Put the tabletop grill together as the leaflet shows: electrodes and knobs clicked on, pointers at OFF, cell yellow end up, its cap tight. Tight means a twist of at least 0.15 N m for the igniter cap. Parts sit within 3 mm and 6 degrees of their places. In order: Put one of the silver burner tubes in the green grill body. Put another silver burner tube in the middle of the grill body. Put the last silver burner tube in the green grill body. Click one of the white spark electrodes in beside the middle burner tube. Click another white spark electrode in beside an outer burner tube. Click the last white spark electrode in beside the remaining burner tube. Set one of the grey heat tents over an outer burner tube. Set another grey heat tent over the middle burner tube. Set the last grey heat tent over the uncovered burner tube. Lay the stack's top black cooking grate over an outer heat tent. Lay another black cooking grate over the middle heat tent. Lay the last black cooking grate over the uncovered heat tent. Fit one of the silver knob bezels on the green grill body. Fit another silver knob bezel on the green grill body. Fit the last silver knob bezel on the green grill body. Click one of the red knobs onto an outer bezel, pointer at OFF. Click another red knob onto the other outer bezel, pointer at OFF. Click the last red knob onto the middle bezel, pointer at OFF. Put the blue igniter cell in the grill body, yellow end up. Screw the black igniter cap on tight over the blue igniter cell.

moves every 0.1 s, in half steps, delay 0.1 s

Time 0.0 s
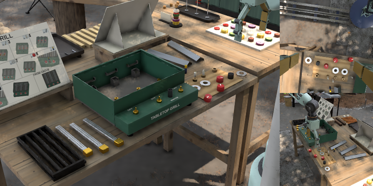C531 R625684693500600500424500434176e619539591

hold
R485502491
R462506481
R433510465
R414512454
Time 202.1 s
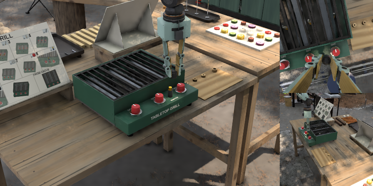C531 R531707648501600501594499534030e593536597

R489540490499496502500
R497524497
R500508498
hold
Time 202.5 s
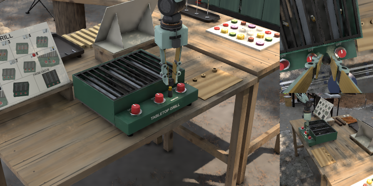C531 R530713647500600500593500536030e590539599

hold
R500512502
R500524500
R500530500
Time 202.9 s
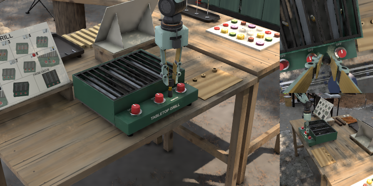C531 R530715647500600500593500536030e589540600

R500522500
R500518500
R500516500
R500510500
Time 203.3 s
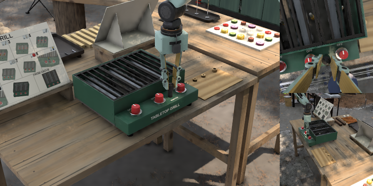C531 R530719647500600500593500536030e587542601

hold
hold
R498504500
R498506500500506500500
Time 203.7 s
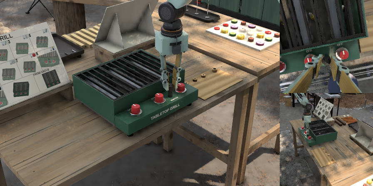C531 R530720647500600500593500536030e586542602

R498506500500526500500
R499506502500550500500
R498506500500568500500
R498506500500578500500
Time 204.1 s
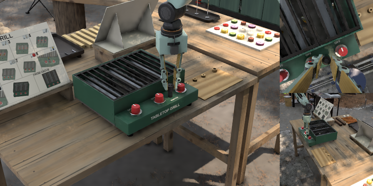C531 R530720647500600500599500511030e586542602

R498506500500582500500
R498506500500582500500
R498506500500582500500
R498506500500582500500
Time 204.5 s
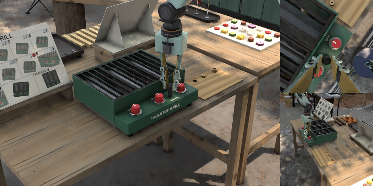C531 R530720647500600500584500446030e586542602

R500506500500580500500
R500506500500580500500
R500506500500582500500
R500506500500582500500
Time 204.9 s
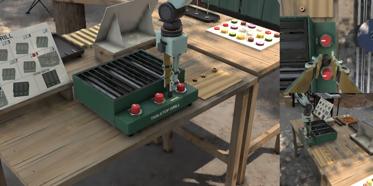C531 R530720647500600500546500411029e586542602

R500506500500582500500
R500506500500582500500
R500506500500582500500
R500506500500580500500
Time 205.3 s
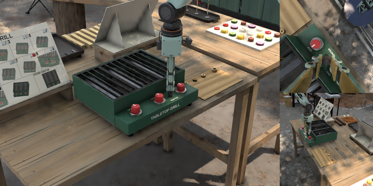C531 R530720647500600500479500402029e586542602

R500504500500580500500
R500504500500582500500
R500504500500582500500
R500504500500580500500
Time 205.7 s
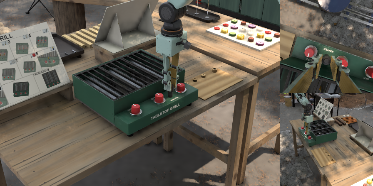C531 R530720647500600500433500426029e586542602

R500504500500582500500
R498504500500582500500
R498504500500580500500
R498504500500582500500
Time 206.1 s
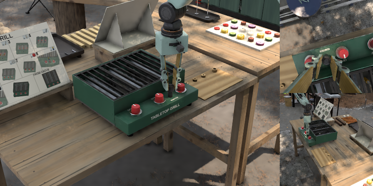C531 R530720647500600500403500477029e586542602

R498504500500582500500
R498504500500582500500
R498504500500582500500
R498504500500582500500
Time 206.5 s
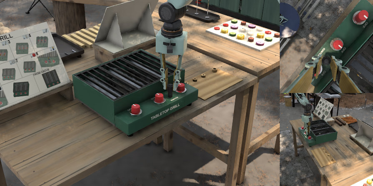C531 R530720647500600500410500544029e586542602

R498504500500580500500
R498504500500580500500
R498502500500582500500
R498502500500582500500
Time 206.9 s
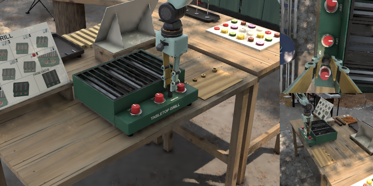C531 R530720647500600500451500587029e586542602

R498502500500582500500
R498502500500582500500
R498502500500582500500
R498502500500576500500
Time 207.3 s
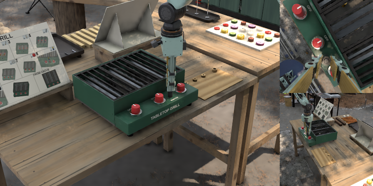C531 R530721647500600500510500600029e586542602

R498502500500562500500
R498502500500542500500
R498502500500522502500
hold
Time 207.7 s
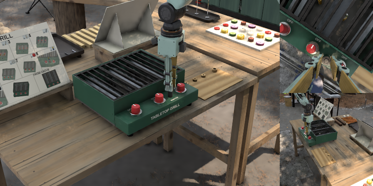C531 R530721647500600500541500591029e586542602

hold
R498502500500500500515
R498502500500500500510
hold
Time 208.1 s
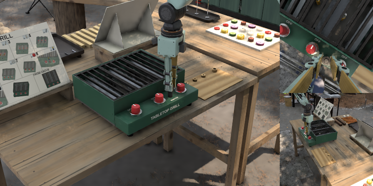C531 R530721647500600500542500591029e586542602

hold
hold
hold
R500500500500492500500
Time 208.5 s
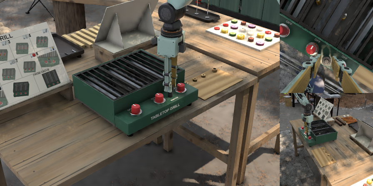C531 R530721647500600500542500591040e586542602

R500500500500470500500
R500500500500446500500
R500500500500428500500
R500500500500420500500
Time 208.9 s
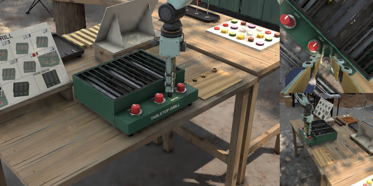C531 R530721647500600500507500600040e586542602

R500500500500418500500
R500500500500418500500
R500500500500418500500
R500500500500418500500
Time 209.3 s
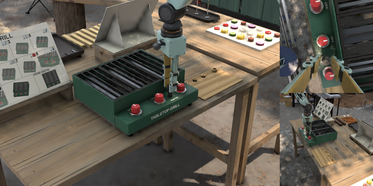C531 R530721647500600500448500585040e586542602

R500500500500420500500
R500500500500420500500
R500500500500418498500
R500500500500418498500
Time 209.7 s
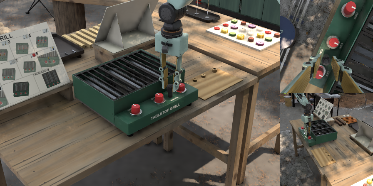C531 R530721647500600500408500539040e586542602

R500500500500418500500
R500500500500418500500
R500500500500420500500
R500500500500418500500
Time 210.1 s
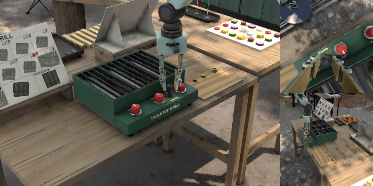C531 R530721647500600500402500479040e586542602

R502500500500418500500
R500500500500418500500
R500500500500418500500
R500500500500418500500
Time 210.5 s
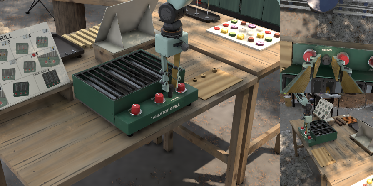C531 R530721647500600500433500426040e586542602

R500500500500418500500
R500500500500418500500
R500500500500420500500
R500500500500420500500
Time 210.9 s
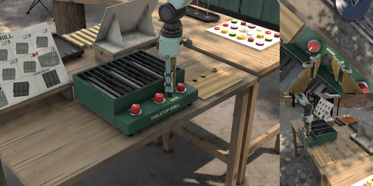C531 R530721647500600500481500402040e586542602

R500500500500418500500
R500500500500418500500
R500500500500420500500
R500500500500418500500
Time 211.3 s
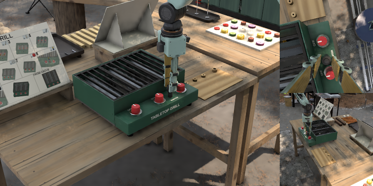C531 R530721647500600500541500409040e586542602

R500500500500418500500
R500500500500420500500
R500502500500418500500
R500500500500418500500
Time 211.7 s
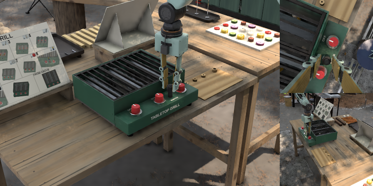C531 R530721647500600500590500456040e586543602

R500500500500418500500
R500500500500418500500
R500500500500418500500
R500500500500418500500
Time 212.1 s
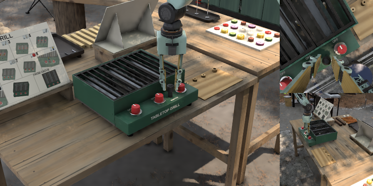C531 R530721647500600500599500517040e586543602

R500500500500424500500
R500500500500440500500
R500500500500458500500
R500500500500480500500
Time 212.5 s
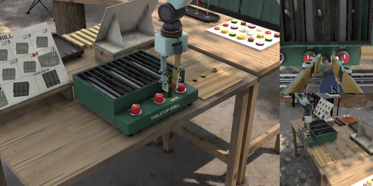C531 R530721647500600500581500559040e586543602

hold
hold
R500500500500500500460
hold
hold
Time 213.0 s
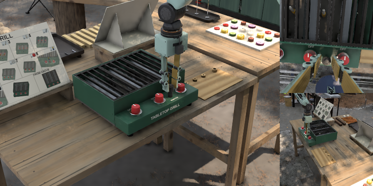C531 R530721647500600500579500561036e586543602

hold
hold
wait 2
R500500500500526500500
R500500500500554500500
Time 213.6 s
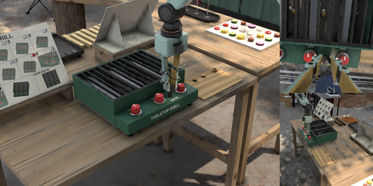C531 R530721647500600500580500559030e586543602

R500500500500570500500
R500500500500578500500
R500500500500582500500
R500500500500582500500
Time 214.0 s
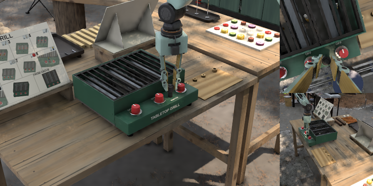C531 R530721647500600500600500509030e586543602

R498498499500582500500
R498498499500582500500
R498498500500582500500
R498498500500580500500
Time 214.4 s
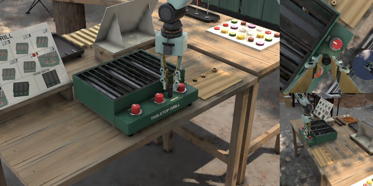C531 R530721647500600500586500450030e586543602

R498498500500582500500
R498498500500582500500
R498498500500582500500
R498498500500582500500
